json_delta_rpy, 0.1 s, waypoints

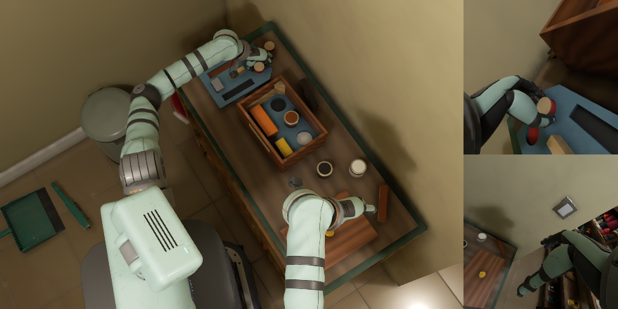R 475 -2 470, 0 0 -100, 100 0 0, 81, tips 13 -10 103, 18 89 104, 3 90 105. L 431 613 38, 0 1 -100, -100 -5 0, 36, tips 13 -15 105, 19 -63 105, 3 -63 106. Base. Camera 273 -203 1615, 0 33 -95, 97 -24 -8

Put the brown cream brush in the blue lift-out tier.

{"right": {"position": {"x": 0.3, "y": -0.1, "z": -0.1}, "rotation": {"roll": 0.0, "pitch": 0.2, "yaw": 0.1}}, "left": {"position": {"x": -0.1, "y": 0.0, "z": 0.4}, "grip": 0.48, "thumb": {"thumb_x": 0.1, "thumb_y": 0.7, "thumb_z": 0.0}, "index": {"index_x": -1.0, "index_y": -1.7, "index_z": 0.0}, "middle": {"middle_x": 0.0, "middle_y": -1.6, "middle_z": 0.0}}, "base": {"forward": -0.2, "left": -0.2, "turn_left": 0.0}}
